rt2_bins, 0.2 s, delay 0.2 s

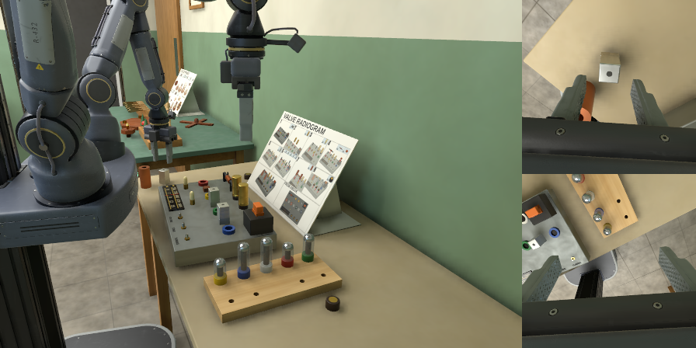R 421 -337 374, 0 0 -100, -21 -98 0, 110. L 239 356 95, 0 0 -100, 81 -59 0, 50. Base. Camera 292 -1012 538, 21 91 -35, 97 -22 1

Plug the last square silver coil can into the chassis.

0 129 128 128 128 128 128 0 129 128 108 128 128 129 140 128 128 128
